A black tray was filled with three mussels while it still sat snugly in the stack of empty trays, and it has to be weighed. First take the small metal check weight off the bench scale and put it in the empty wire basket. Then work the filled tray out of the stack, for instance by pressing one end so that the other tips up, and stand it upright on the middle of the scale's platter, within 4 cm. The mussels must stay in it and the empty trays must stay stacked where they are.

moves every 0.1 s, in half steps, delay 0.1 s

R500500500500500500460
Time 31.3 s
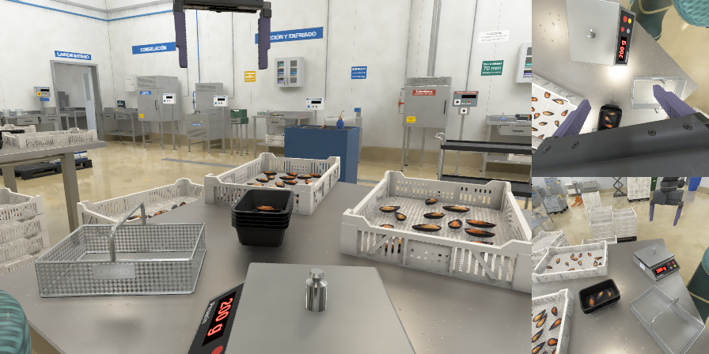C513 R484486388500600501404501473110e426427334

R503506495500498500460
R510516488500496500460
R525534476500490500474
R539556463500484500500
R548570452500480500500
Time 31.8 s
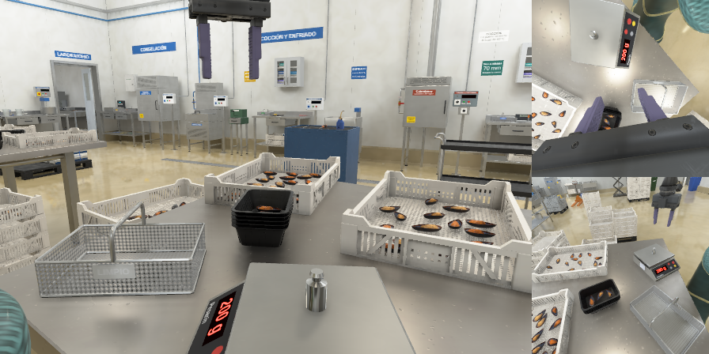C513 R488492384500600501406501467060e427427334

R552574450500478500500
R551576447500476500500
R553576449500476500500
R553574449500478500500
R554576447500478500500
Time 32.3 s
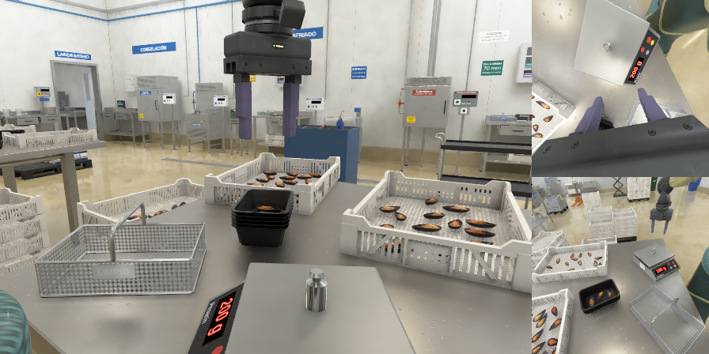C513 R502513370500600501415500448060e435429336

R551578447500478500500
R550580449498476499500
R541582460501476498500
R529586471501478498500
R516572482500484500500
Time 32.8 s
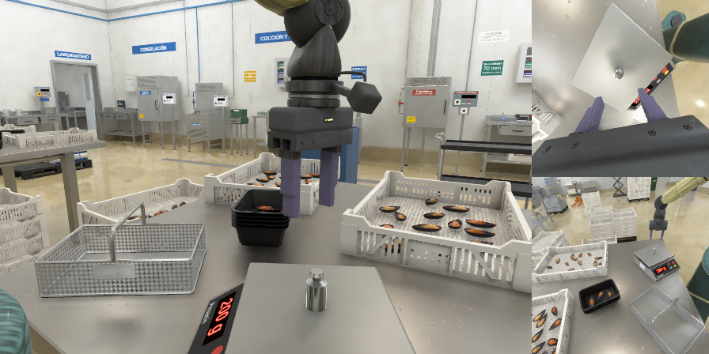C513 R515535357500600500428500430060e449435340

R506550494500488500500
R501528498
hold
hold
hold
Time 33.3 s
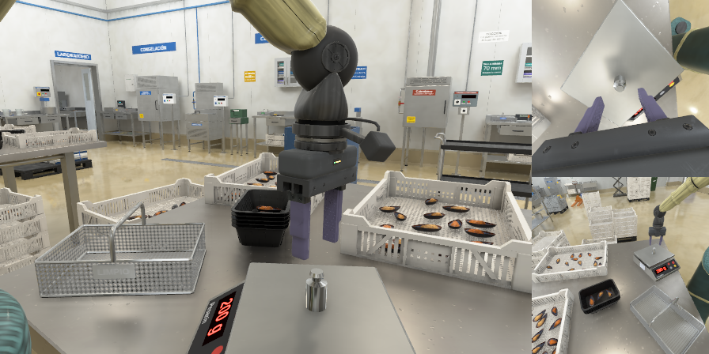C513 R517545356500600500434500425060e456439342

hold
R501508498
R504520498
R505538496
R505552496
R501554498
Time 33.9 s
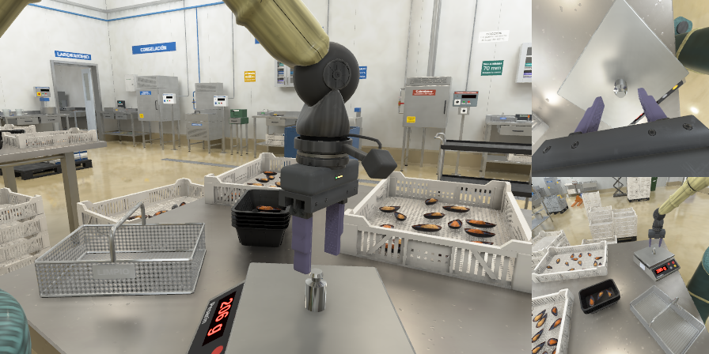C513 R517551355500600500434500425060e458441343

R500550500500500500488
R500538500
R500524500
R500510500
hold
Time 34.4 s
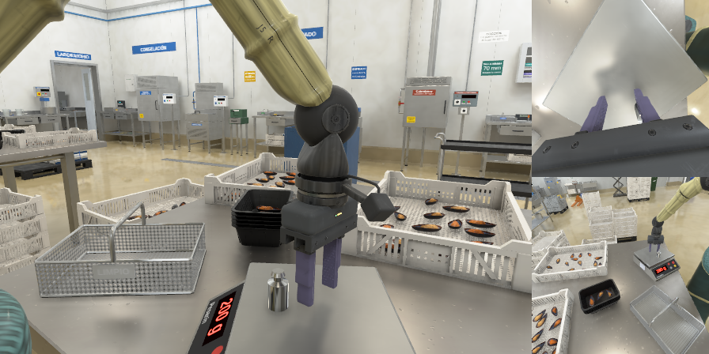C513 R518562355500600500434500425048e464446345

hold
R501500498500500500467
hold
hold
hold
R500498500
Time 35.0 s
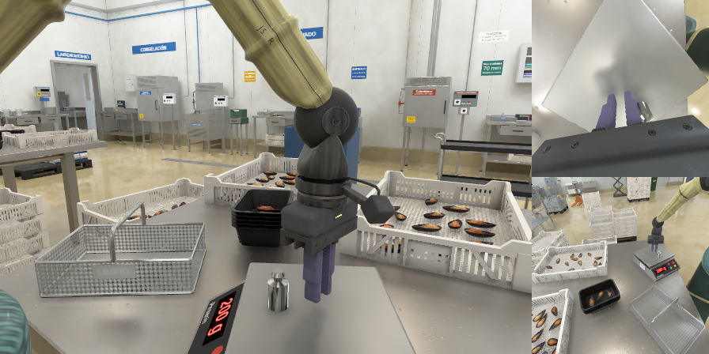C513 R518562355500600500434500425015e465446345

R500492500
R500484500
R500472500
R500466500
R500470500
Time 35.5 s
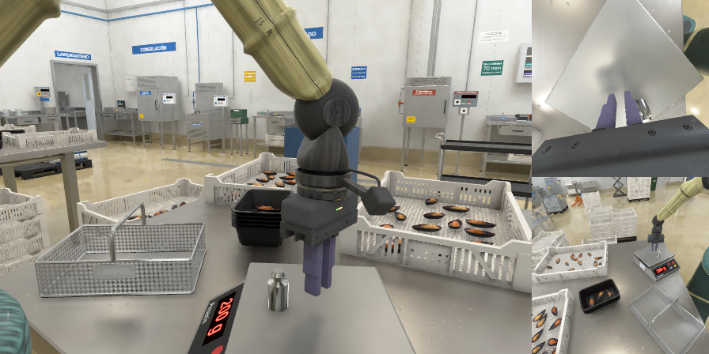C513 R518559355500600500434500425015e463445344

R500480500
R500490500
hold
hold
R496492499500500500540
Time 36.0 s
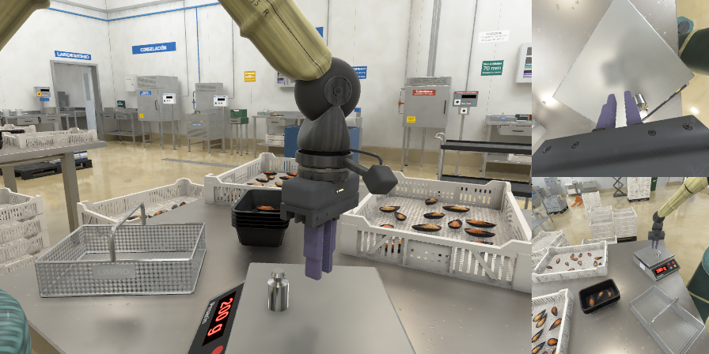C513 R518554355500600500434500425015e461443343

R488482500500500500540
R471472500500500500534e465480499
R455474499e456474495
R448500499
R452532497
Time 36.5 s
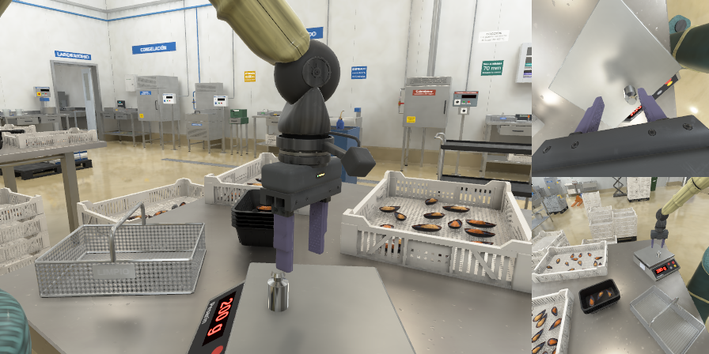C513 R510549355500600500434500425060e454439342

R472550499
R490552501500500500488
R498542499
R501526498
R500512500
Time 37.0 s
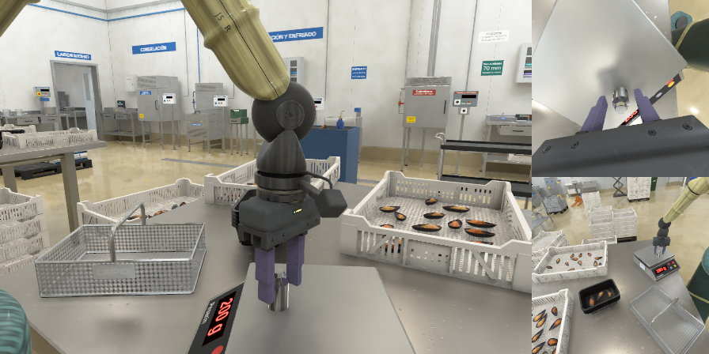C513 R505561354500600500434500425048e457441344

hold
hold
R498500499500500500467
hold
hold
hold
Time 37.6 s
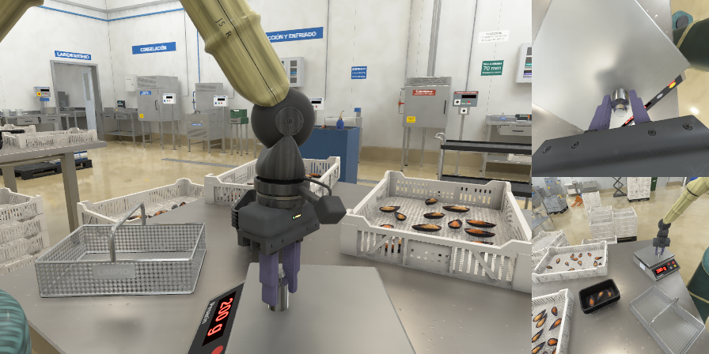C513 R505562355500600500434500425027e458442345

R500498500
R500492500
R502484501
R500472500
R500464500
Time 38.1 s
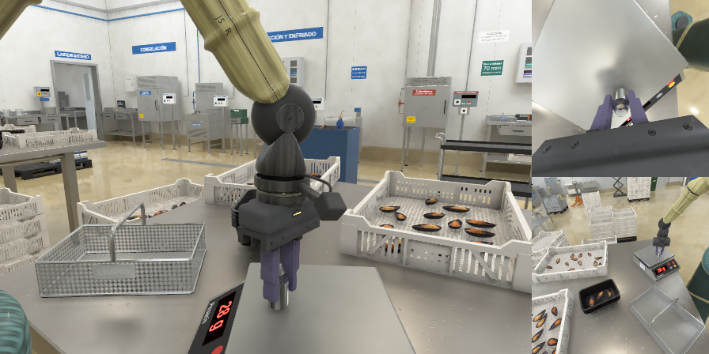C513 R505561355500600500434500425027e457441344

R500466500
R501476498
hold
hold
R500498500
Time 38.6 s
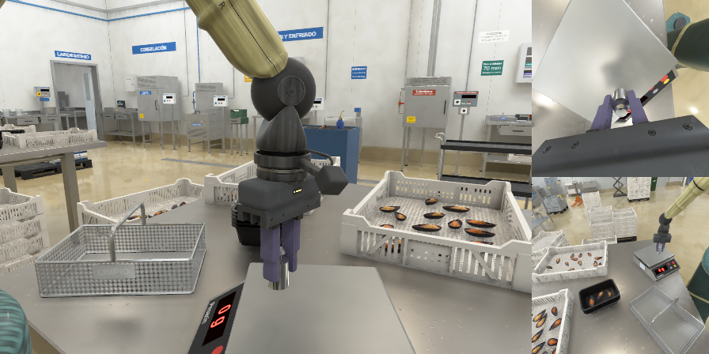C513 R505554354500600500434500425027e453438342

hold
R499498502
R492498512500496500500
R482496524500494500500
R465494546500490500500
R452492566500484500500
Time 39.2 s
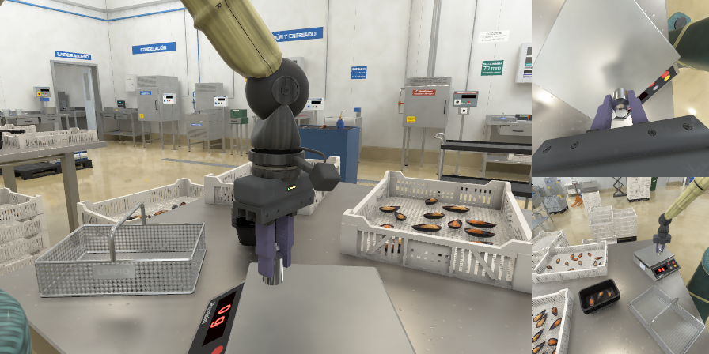C513 R502554358500600500436500423027e452438343

R443492580500480500500
R440494585500480500500
R440496585500480500500
R440496585500480500500e464504536
R438500584500480500500
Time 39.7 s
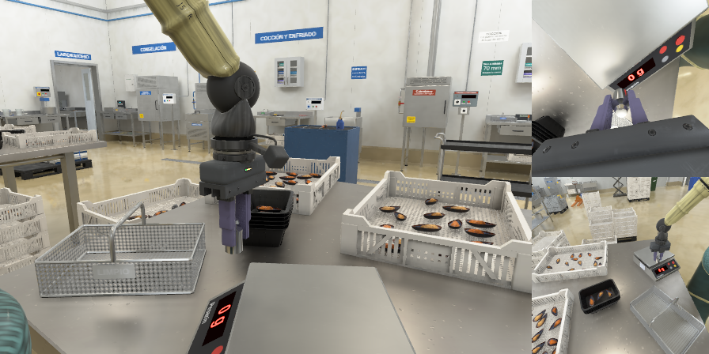C513 R487552381500600500451500413027e443437349

R438502584500482500500
R440502585502482501500
R441502583502480501500
R440502585500480500500
R440502585500480500500
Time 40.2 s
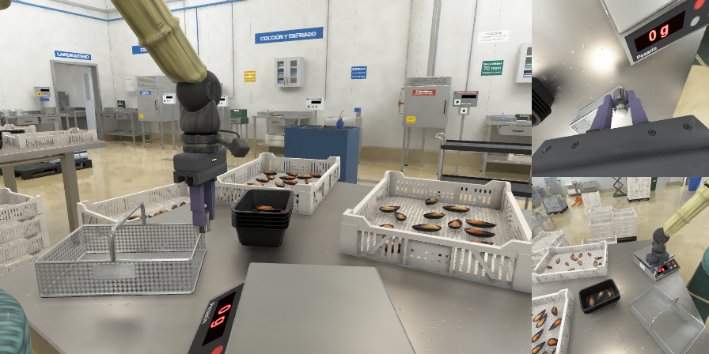C513 R470553404500600500468500405027e434440359

R440504585500480500500
R441504583500480500500
R442514581502480501500
R446530575502478501500e477538550
R464560548502478501500
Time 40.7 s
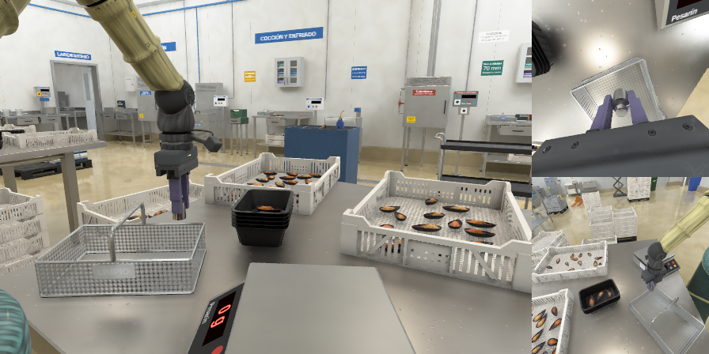C513 R453556427500600500487500401027e428447371

R483586522500478500500
R496600507502484501500
R500596500503490499500
R499578497
R499558497
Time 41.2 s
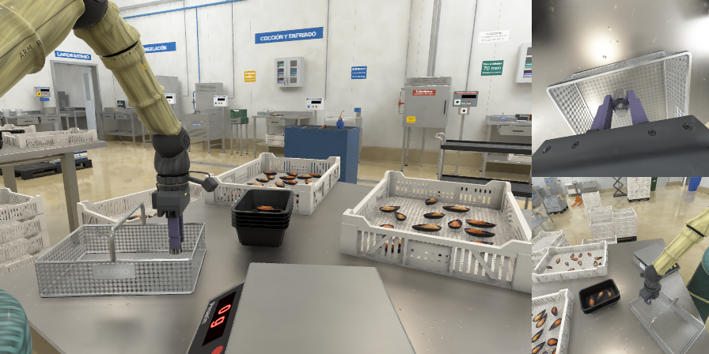C513 R450580432500600500502500400027e430460384

R501536498
R501524498500500500515
hold
R500502500
hold
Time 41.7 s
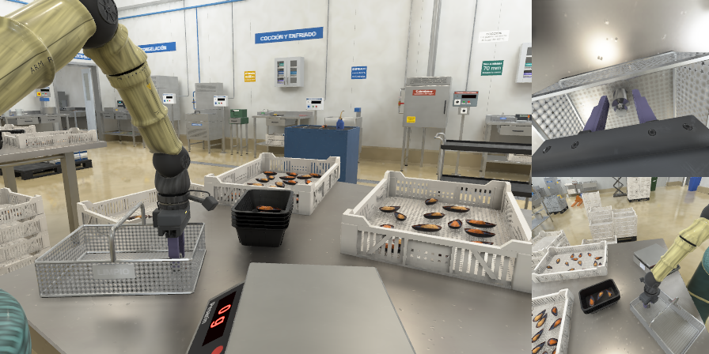C513 R450588432500600500502500400042e431467389

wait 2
R501484498
R501466498
R500436500502502501500
R501414503503502499500
R513404509507504500500e488446456
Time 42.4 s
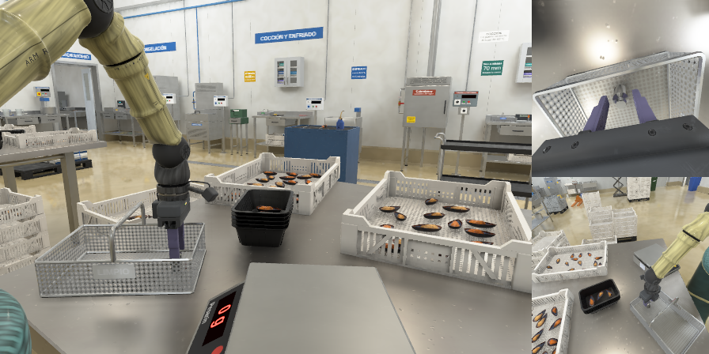C513 R450581432500600501502501400042e431462385

R530410520512508500488
R557436537513508499500
R583464549513508499500
R594482557512508500500
R596482558512508500500
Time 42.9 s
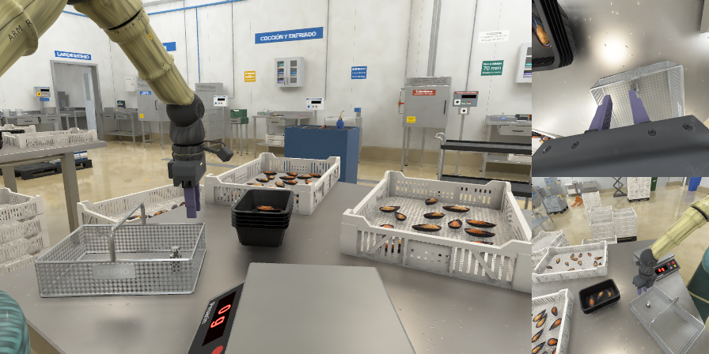C513 R462561440501599511496511401030e434454378

R591482557513508499500
R591482557513508499500
R589484554513508499500
R581486548513506499500
R555498533510504499500
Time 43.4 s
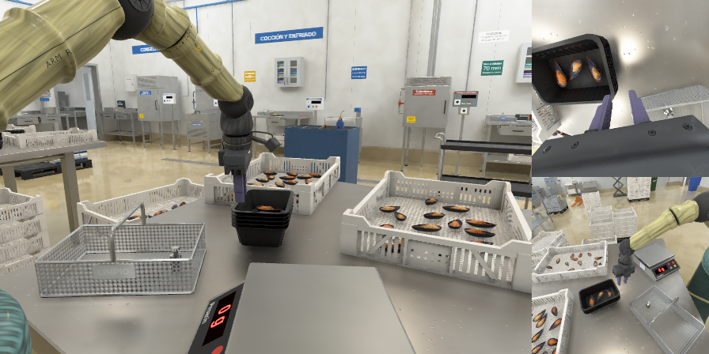C513 R487556455503598521488521403030e449466382

R525512516507504500500
R508512505
R503504502
hold
hold
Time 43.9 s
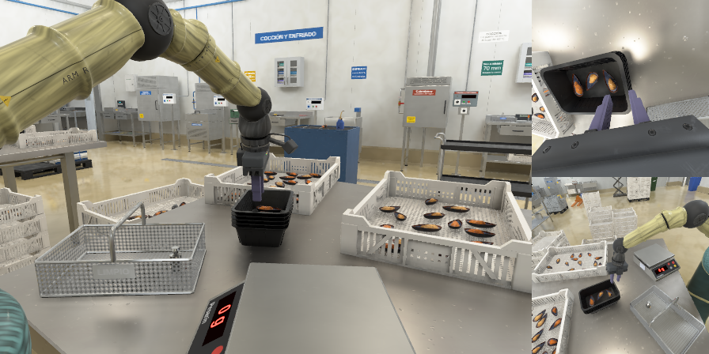C513 R495557460503596526486526405030e454472383

hold
R500508500501500498500
R501520498
R502536501500502500500
R502546504502502501500
R501540506e500522514
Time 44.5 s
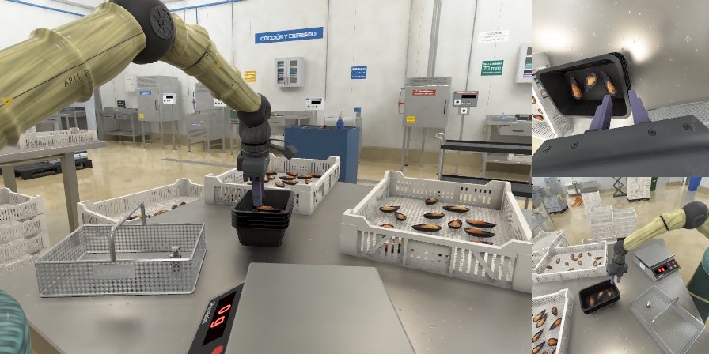C513 R496562460504596527485527405030e454474384

R501530506e497518512
R500520507e501516510
R502516504e502512504
R502510501e501508503
Re500502500
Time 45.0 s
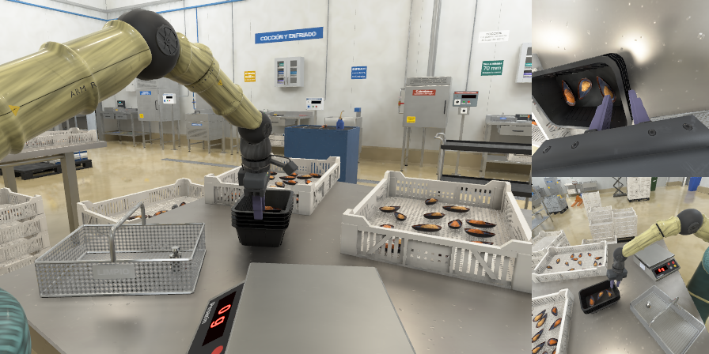C513 R496570462504596527485528405030e455479387

hold
hold
R500498500500500500470
hold
hold
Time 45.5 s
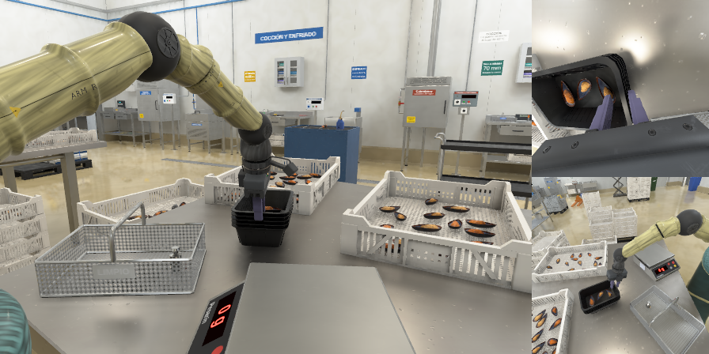C513 R496570462504596527485528405017e455479387

hold
hold
R500494500
R500488500
R500480500
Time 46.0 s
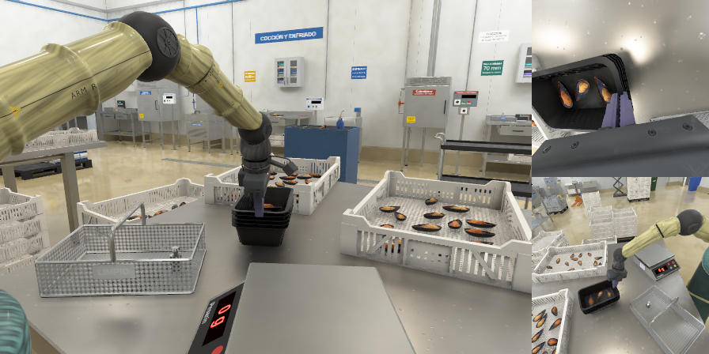C513 R496569462504596527485527405003e455479387

R501474498
R501466498
R500464500
R500470500
R500482500
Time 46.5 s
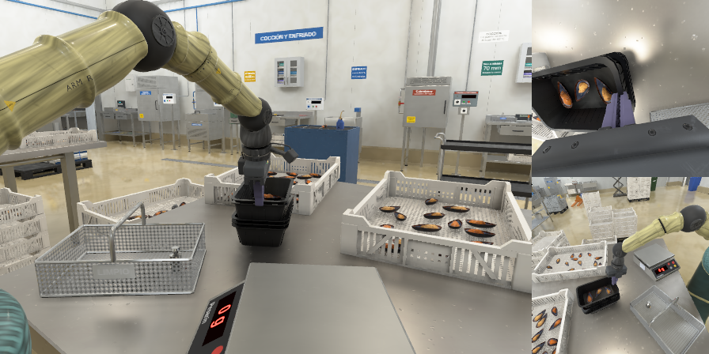C513 R496562462504596527485528405003e454475385

R500492500
hold
hold
R500488500
R500474500501502498500
R501450498501508498500
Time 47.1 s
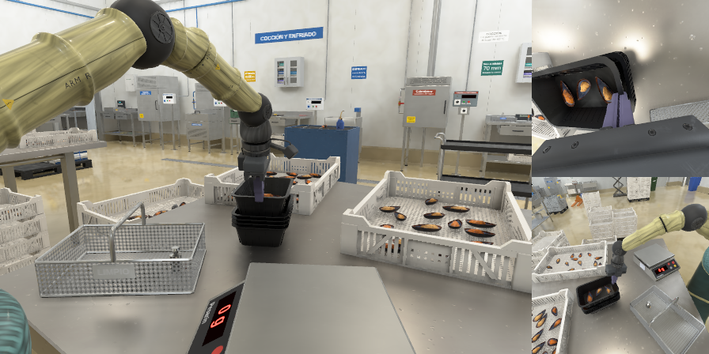C513 R496559462504596527485527405001e453474385

R501432496500514500500
R500432478500524500500
R501444455500532500500
R499468425500536500500
R497488402500538500500
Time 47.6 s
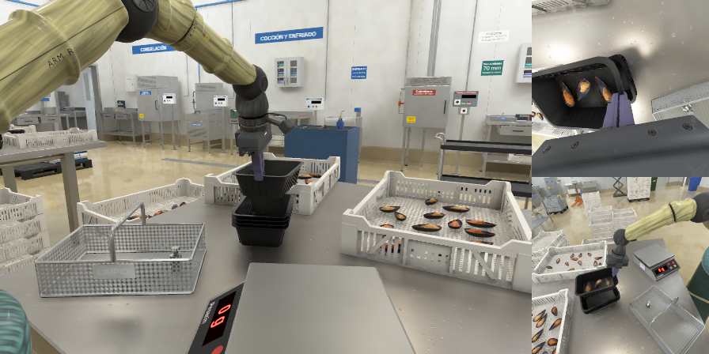C513 R496544457509596526468527409001e448464380

R495498394500536500500
R495498394500536500500
R497498395500538500500
R496498392500538500500
R496498392500536500500e466462461
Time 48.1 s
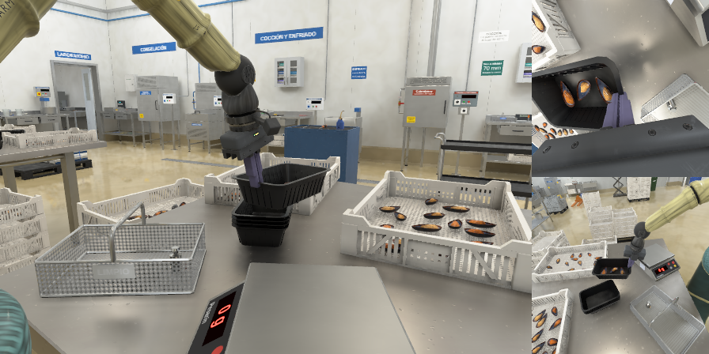C513 R495543429518596522438528426001e439446367

R495498394498536499500e466466464
R496500397498536499500e472470463
R498500394500538500500
R496498392500536500500
R496498392498536499500
